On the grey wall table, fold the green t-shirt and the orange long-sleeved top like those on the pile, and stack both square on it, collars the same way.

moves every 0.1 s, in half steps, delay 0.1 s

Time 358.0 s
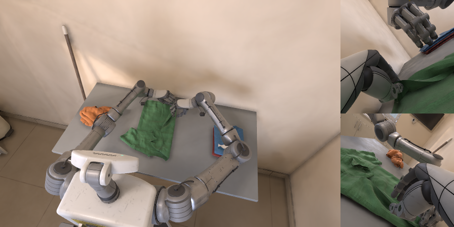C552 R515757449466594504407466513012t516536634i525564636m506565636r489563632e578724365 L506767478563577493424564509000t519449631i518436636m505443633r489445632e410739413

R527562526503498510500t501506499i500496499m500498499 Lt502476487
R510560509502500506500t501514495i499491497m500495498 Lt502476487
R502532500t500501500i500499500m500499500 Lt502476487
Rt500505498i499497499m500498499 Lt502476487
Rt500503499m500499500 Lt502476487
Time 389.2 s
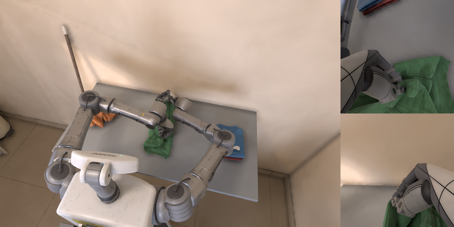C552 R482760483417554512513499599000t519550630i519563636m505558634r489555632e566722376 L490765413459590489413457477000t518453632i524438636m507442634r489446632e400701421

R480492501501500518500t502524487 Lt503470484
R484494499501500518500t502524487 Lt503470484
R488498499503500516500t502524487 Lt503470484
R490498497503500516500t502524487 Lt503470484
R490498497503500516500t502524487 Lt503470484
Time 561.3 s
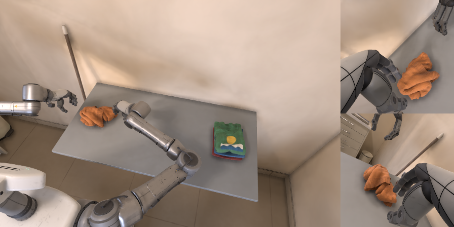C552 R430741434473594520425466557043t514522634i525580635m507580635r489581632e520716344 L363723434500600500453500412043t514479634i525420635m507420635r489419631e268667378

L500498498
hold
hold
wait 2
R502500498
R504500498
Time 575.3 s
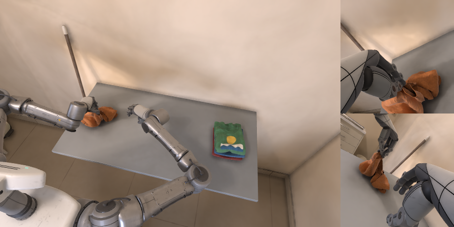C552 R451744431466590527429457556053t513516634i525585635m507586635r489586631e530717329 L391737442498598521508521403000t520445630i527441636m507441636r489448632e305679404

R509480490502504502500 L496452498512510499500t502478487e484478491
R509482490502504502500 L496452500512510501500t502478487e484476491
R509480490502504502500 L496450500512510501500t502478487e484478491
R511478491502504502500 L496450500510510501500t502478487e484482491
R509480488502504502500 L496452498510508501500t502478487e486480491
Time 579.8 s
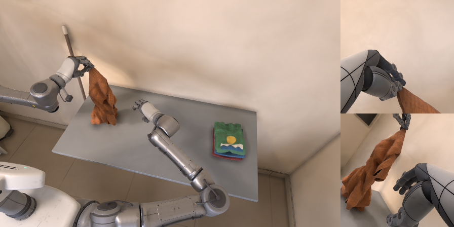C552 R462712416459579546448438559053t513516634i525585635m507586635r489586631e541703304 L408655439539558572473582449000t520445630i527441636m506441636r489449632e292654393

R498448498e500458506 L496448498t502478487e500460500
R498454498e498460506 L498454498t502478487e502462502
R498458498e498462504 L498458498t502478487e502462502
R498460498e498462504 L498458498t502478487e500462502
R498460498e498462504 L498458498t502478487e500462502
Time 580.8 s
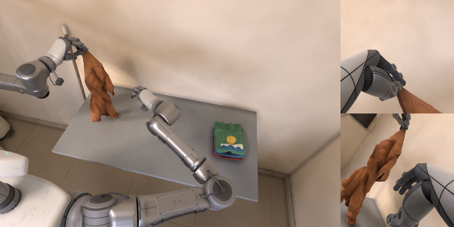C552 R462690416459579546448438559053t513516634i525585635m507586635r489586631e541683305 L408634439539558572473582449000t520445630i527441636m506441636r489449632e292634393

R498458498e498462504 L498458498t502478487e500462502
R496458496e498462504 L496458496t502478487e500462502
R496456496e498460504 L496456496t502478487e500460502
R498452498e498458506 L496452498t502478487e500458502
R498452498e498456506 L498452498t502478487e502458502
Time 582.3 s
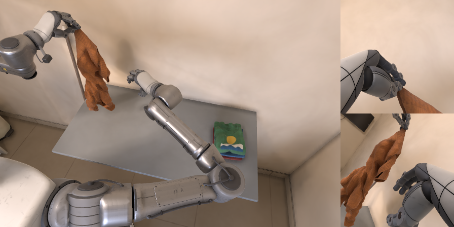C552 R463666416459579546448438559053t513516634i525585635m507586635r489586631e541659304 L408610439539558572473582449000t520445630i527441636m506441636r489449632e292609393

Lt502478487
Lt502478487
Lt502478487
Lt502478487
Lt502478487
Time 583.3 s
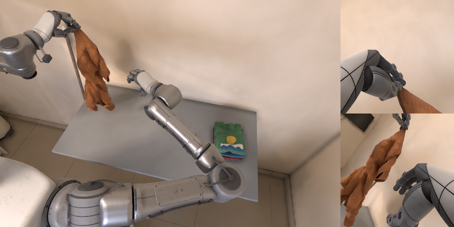C552 R462666416459579546448438559053t513516634i525585635m507586635r489586631e541659304 L408609439539558572473582449000t520445630i527441636m506441636r489449632e292609393

Lt502478487
Lt502478487
Lt502478487
Lt502478487
R496498498500500502500 Lt502478487
R492500502491502510500 Lt502478487
R488500505483504519500 Lt502478487
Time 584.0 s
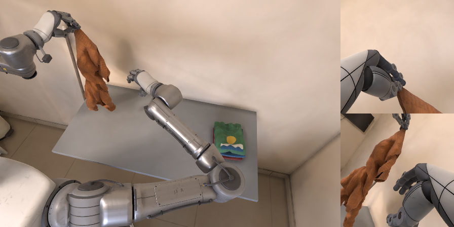C552 R462666416458578546449438559053t513516634i525585635m507586635r489586631e541659305 L408609439539558572473582449000t520445630i527441636m506441636r489449632e292609393

R486500507481506525500 Lt502478487
R486500507480508527500 Lt502478487
R486502505478508527500 Lt502478487
R488500505478508527500 Lt502478487
R486500505480508527500 Lt502478487
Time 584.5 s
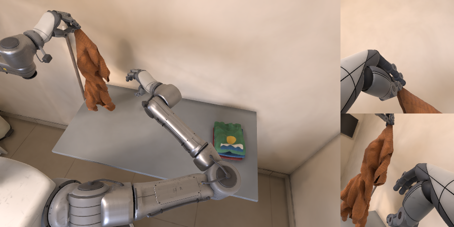C552 R459667418444575535465440572053t513516634i525585635m507586635r489586631e540663308 L408609439539558572473582449000t520445630i527441636m506441636r489449632e292609393

R486502507480506527500 Lt502478487
R486502507481506525500 Lt502478487
R486502507479508525500 Lt502478487
R486502505478508527500 Lt502478487
R486502505480506527500 Lt502478487
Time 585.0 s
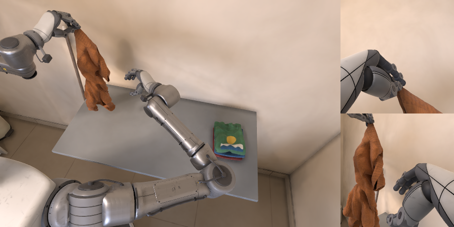C552 R455667420429566525483450585053t513516634i525585635m507586635r489586631e537669311 L408609439539558572473582449000t520445630i527441636m506441636r489449632e292609393

R486502505480506527500 Lt502478487
R486504505479508525500 Lt502478487
R486504507479508525500 Lt502478487
R484504507480508527500 Lt502478487
R484502505480508527500 Lt502478487
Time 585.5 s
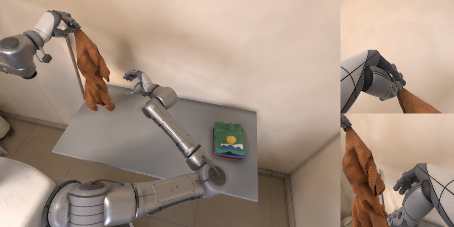C552 R451668422416551519499465594053t513516634i525585635m507586635r489586631e534677313 L408609439539558572473582449000t520445630i527441636m506441636r489449632e292609393

R486502505481506525500 Lt502478487
R486504505479506525500 Lt502478487
R484504505478508527500 Lt502478487
R484504503480508527500 Lt502478487
R484502503480506527500 Lt502478487
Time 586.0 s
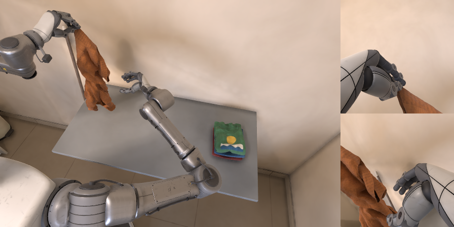C552 R448668424407533516512486598054t513516634i525585635m507586635r489586631e530686315 L408609439539558572473582449000t520445630i527441636m506441636r489449632e292609393

R484504505478506527500 Lt502478487
R484504505479508525500 Lt502478487
R484504503481508525500 Lt502478487
R484504503480508527500 Lt502478487
R482504503478506527500 Lt502478487
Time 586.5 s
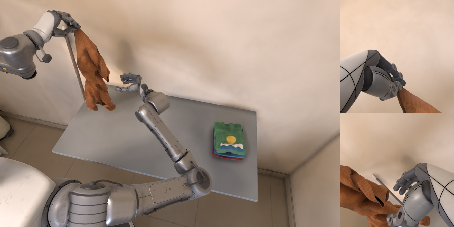C552 R443669426402511518519510598054t513516634i525585635m507586635r489586631e521698317 L408609439539558572473582449000t520445630i527441636m506441636r489449632e292609393

R482504503478506527500 Lt502478487
R484504505480508527500 Lt502478487
R484502505480508527500 Lt502478487
R482502503479506525500 Lt502478487
R484504501481506523500 Lt502478487
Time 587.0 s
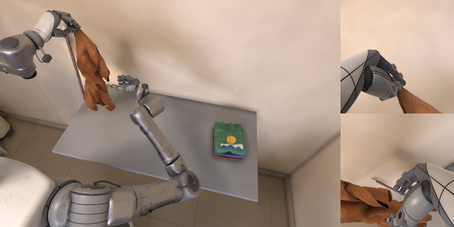C552 R440669427403493523520532593054t513516634i525585635m507586635r489586631e514706318 L408609439539558572473582449000t520445630i527441636m506441636r489449632e292609393

R490502499489504515500 Lt502478487
R496498500496502506500 Lt502478487
Lt502478487
Lt502478487
Lt502478487
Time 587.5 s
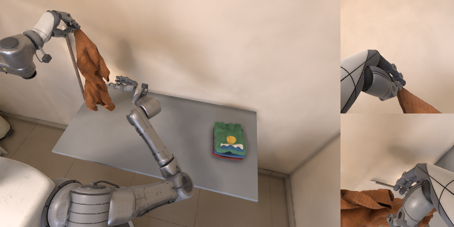C552 R438670428405485527519543588054t513516634i525585635m507586635r489586631e509711319 L408609439539558572473582449000t520445630i527441636m506441636r489449632e292609393

Lt502478487
R494498494498506498500t500502500i500499500m500499500r500498500 Lt502478487
R490494491496516492500t500507500i499496500m500498500 Lt502478487
R487490489495524490500t500503500i500497500m500497500r500497500 L498498496t502478487
R485488489493528490500t500505500i500497500 Lt502478487
R483488489493530490500t501513498i500493499m500495499r500497500 Lt502478487
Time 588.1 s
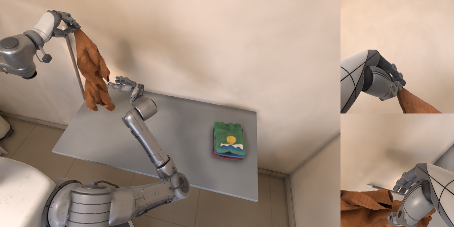C552 R436669428408491539532544584047t514520634i525582635m507584635r489584632e501716321 L408609439539558572473582449000t520445630i527441636m506441636r489449632e292609393

R482488491493530488500t500501500i500498500m500498500 Lt502478487
R484490491493528488500t499500500i500499500r500496500 Lt502478487
R484490491491528487500t500502500i500497500m500498500 Lt502478487
R484488491493528490500t500499500i500499500m500499500r500498500 Lt502478487
R482488491493528490500r500498500e461492544 Lt502478487
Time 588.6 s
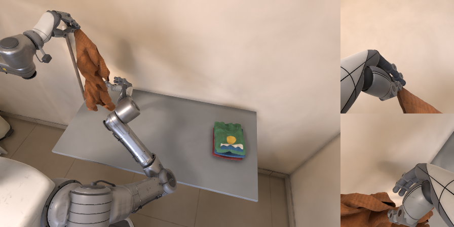C552 R434668427420503560555545571039t514525634i525579635m507581635r489580632e492719327 L408609439539558572473582449000t520445630i527441636m506441636r489449632e292609393

R482490495495522490500t500504500i500498500m500498500 Lt502478487
R486494501t500499500i500499500m500499500 Lt502478487
R488498507i500500501m500500501r500499500 Lt502478487
R489500509t500503500i500497500m500498500 Lt502478487
R489500509t500499501i500499500m500499500 Lt502478487
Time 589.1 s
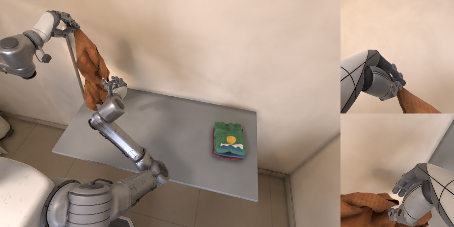C552 R430666428430510571567544560037t514525634i525577636m507579636r489577631e484718335 L408610439539558572473582449000t520445630i527441636m506441636r489449632e292609393

R490500507t500501500i500498499 Lt502478487
R488500507t500498500i500501500m500498500r500499500 Lt502478487
R487500509t500499500 Lt502478487
R492500508 Lt502478487
Lt502478487
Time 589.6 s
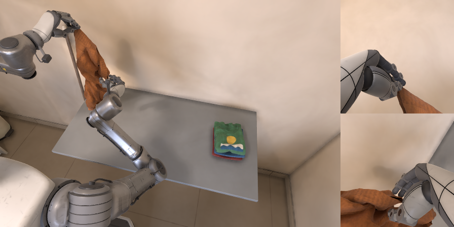C552 R427667431430510571567544560034t514526634i525575635m507576635r489576631e481718337 L408609439539558572473582449000t520445630i527441636m506441636r489449632e292609393

Lt502478487
Lt502478487
Lt502478487
Lt502478487
R500498496 Lt502478487
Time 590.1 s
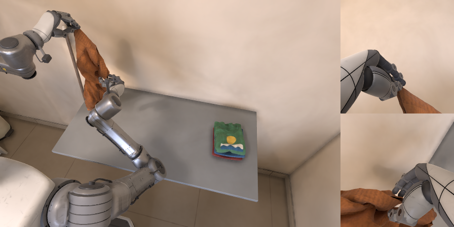C552 R427667431430510571567544560034t514525634i525576635m507576635r489576631e481718337 L408609439539558572473582449000t520445630i527441636m506441636r489449632e292609393

R502498496 Lt502478487
Lt502478487
Lt502478487
Lt502478487
R500498496 Lt502478487
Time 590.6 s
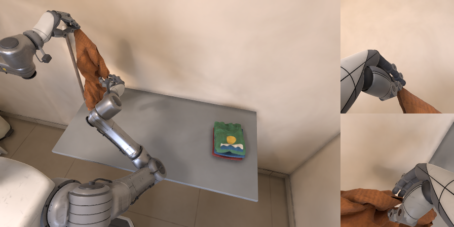C552 R427667431430510571567544560034t514525634i525576635m507576635r489576631e481718337 L408609439539558572473582449000t520445630i527441636m506441636r489449632e292609393

Lt502478487
Lt502478487
Lt502478487
Lt502478487
Rt500502500i500498500m500498500r500498500 Lt502478487
R500500498t500505500m500499500r500495500 Lt502478487
Rt500500501i500499500r500499500 Lt502478487
R500500500t500502500i500497500m500497500r500497500 Lt502478487
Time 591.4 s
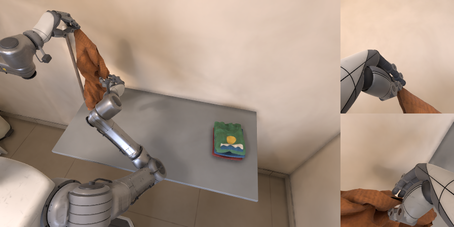C552 R427667431430510571567544560030t515528634i525574635m507575635r489573631e481718337 L408609439539558572473582449000t520445630i527441636m506441636r489449632e292609393

R502500500t501504500i500495500m500495500r500496500 Lt502478487
R502500500m500495500 Lt502478487
Rt501505500i500495500m500495500r500495500 Lt502478487
R500500498t501504500i500496500m500496500 Lt502478487
R500502500t501508498i499495499m500498499r500495500 Lt502478487
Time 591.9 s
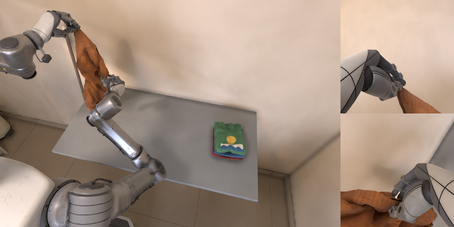C552 R427668432430510571567544560018t516533634i525567635m506568635r489567631e481718337 L408609439539558572473582449000t520445630i527441636m506441636r489449632e292609393

Rt502522493i499488496m500494498r500495500 Lt502478487
Rt504533486i498481493m500490496r500495500 Lt502478487
Rt503528486i498484493 Lt502478487
Rt502523488i498485494m499493497r500497500 Lt502478487
Rt502522489i497484493m499494498 Lt502478487
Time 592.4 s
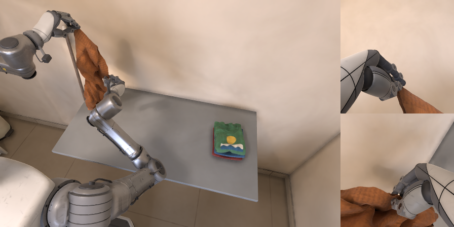C552 R427668432430510571567544560000t519548630i525562634m507561633r489562632e481718337 L408609439539558572473582449000t520445630i527441636m506441636r489449632e292609393

R500498498t502522489i497483493m499494498r500498500 Lt502478487
Rt502522489i496482493m500493498r500498500 Lt502478487
Rt502522489r500498500 Lt502478487
Rt502522488i497480492m500493497r500498500 Lt502478487
Rt502523488m500493497r500498500 Lt502478487
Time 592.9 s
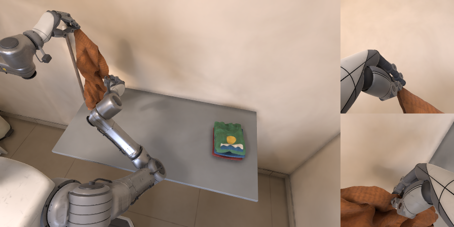C552 R427668432430510571567544560000t519549630i524562635m506559633r489559632e481718337 L408609439539558572473582449000t520445630i527441636m506441636r489449632e292609393

Rt502523488 Lt502478487
Rt502523488 Lt502478487
Rt502523488i495480492m500492497r500499500 Lt502478487
Rt502523488 Lt502478487
Rt502524488i496480491 Lt502478487
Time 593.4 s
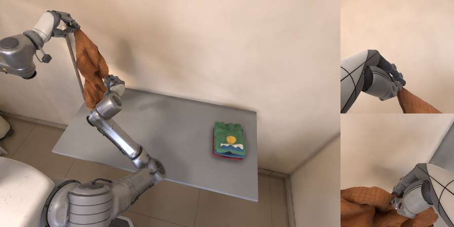C552 R427668432430510571567544560000t519549630i523562636m506559634r489557632e481718337 L408609439539558572473582449000t520445630i527441636m506441636r489449632e292609393

Rt502524488i500477490r500499500 Lt502478487
Rt502524488 Lt502478487
Rt502524488 Lt502478487
Rt502524487 Lt502478487
Rt502524487m500493497 Lt502478487
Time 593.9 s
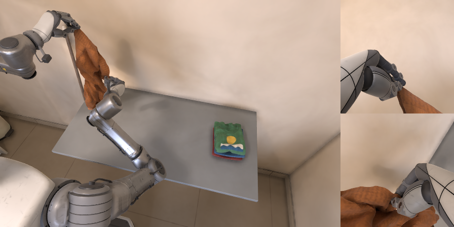C552 R427668432430510571567544560000t519549631i518564636m506557634r489556632e481718337 L408609439539558572473582449000t520445630i527441636m506441636r489449632e292609393

Rt502524487 Lt502478487
Rt502525487 Lt502478487
Rt502525487 Lt502478487
Rt502525487 Lt502478487
Rt502525487 Lt502478487
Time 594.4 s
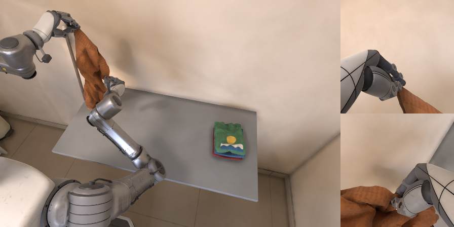C552 R427668432430510571567544560000t519549631i518564636m506557634r489555632e481718337 L408609439539558572473582449000t520445630i527441636m506441636r489449632e292609393

Rt502525487 Lt502478487
Rt502524487 Lt502478487
Rt502525487 Lt502478487
Rt502525487 Lt502478487
R512494495500498494500t502525487e522488501 L500498496498500502500t502478487
R529486492499492486500t502525487e550474503 L500500496494500502500t502478487
R541482488499488478500t502525487e566462502 L502500496490500501500t502478487
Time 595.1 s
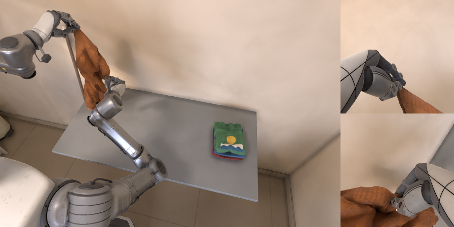C552 R429667432429514569568541561000t519550631i518564636m506558634r489555632e486716337 L407610439538559571473581447000t520445630i527441636m506441636r489449632e292608393

R543480488501488476500t502525487e568460498 L504498496488500503500t502478487
R543478488501488476500t502525487e566458496 L502498496488500503500t502478487
R543480488499486476500t502525487 L500498496490500503500t502478487
R541480488499486476500t502525487r500499500 L498500498490500503500t502478487
R541478490499488476500t502525487 L500500498488500503500t502478487
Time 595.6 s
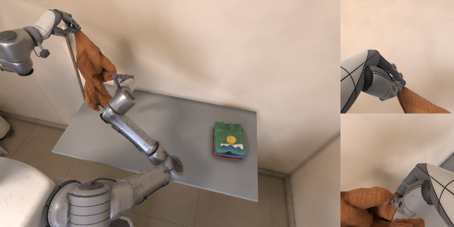C552 R439664430426528562568527569000t519550631i518564636m506558634r489555632e500707336 L408611439537567565471574440000t520445630i527441636m506441636r489449632e293605392

R539476490501488476500t502525487 L500500498488500503500t502478487
R537472490501486476500t502525487 L500498498488500503500t502478487
R533468492499486476500t502525486m500492496 L500498498490500501500t502478487
R533466492499488476500t502525486 L500500498490500501500t502478487
R533466492501488476500t502525486 L498500498488500503500t502478487
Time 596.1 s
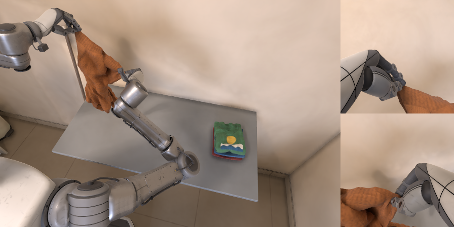C552 R449658428427544553563513576000t519550631i518564636m505558634r489555632e514694334 L408611439535574557469567432000t520445630i527441636m506441636r489449632e293603391

R533468492501488476500t502525487 L498500498488500503500t502478487
R533466492499488476500t502525487 L498500496488500503500t502478487
R531468492499488476500t502525487e537438490 L498500498490498503500t502478487
R529464492501486476500t502524487 L498498498490498503500t502478487
R525462491501486476500t502524486 L500500498488500503500t502478487e506486496
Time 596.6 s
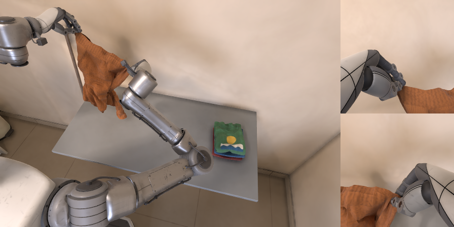C552 R459650426434560544554498584000t519550631i518564636m505558634r489555632e526676331 L408612439533581548468558425000t520445630i527441636m506441636r489449632e294599390

R520458493499488476500t502525486 L500502498488500503500t502478487
R520456495499488476500t502525487 L498500500488500501500t502478487
R518458495499488476500t502525487 L496500500490500501500t502478487
R518458493501488476500t502525487 L496500498490500503500t502478487
R518458493501486476500t502525487 L498500498488500503500t502478487
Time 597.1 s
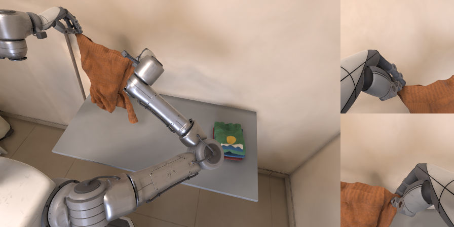C552 R465640425444574537543487590000t519550631i518564636m505558634r489555632e531661331 L408614439531587539466548419000t520445630i527441636m506441636r489449632e295596389

R520458493501486476500t502525487 L500498498488500503500t502478487
R516456495499488476500t502525486 L500500498490500503500t502478487
R510454497499488476500t502525486 L498502498490498503500t502478487
R504454496501488476500t502525486 L496502500488498501500t502478487
R502452496502488474500t502525486 L496500500488500501500t502478487
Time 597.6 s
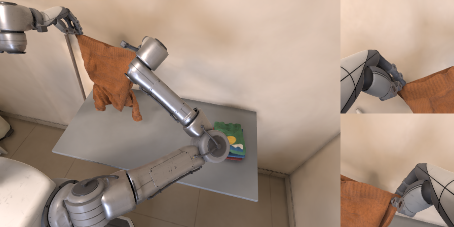C552 R469630424456584532529480594000t519550631i518564636m505558634r489555632e532650332 L408614439528591531466539415000t520445630i527441636m506441636r489449632e297595389

R504452496502488474500t502525486 L498500500490500503500t502478487
R504452496499486476500t502524486 L498500500490500503500t502478487
R504454496499486476500t502524486 L498500498488500503500t502478487
R504454496501488476500t502524487 L498500498488500503500t502478487
R502464496501492482500t502525487 L498500498492500502500t502478487
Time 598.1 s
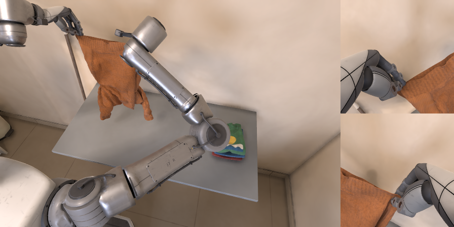C552 R472618424474593528511474596000t519550631i518564636m505557634r489555632e530635336 L408616439526595519465528411000t520444630i527441636m506441636r489449632e299593389

Rt502525487 Lt502478487
Rt502525487 Lt502478487
Rt502525487 Lt502479487
Rt502525487 Lt502479487
Rt502525486 Lt502479487
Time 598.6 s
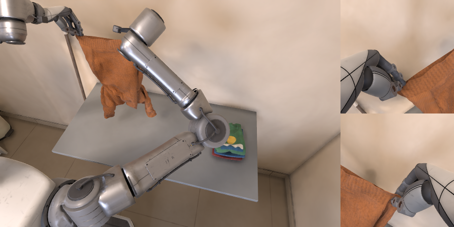C552 R472616423477593527509474596000t519550631i517564636m505557634r489555632e529633336 L408616439526595518464526410000t520444630i527441636m506442636r489449632e299593389

Rt502524486 Lt502479487
R496496498t502524486 Lt502479488
Rt502525486 Lt502479488
Rt502525487i504475490 Lt502479488
Rt502525487 Lt502478488
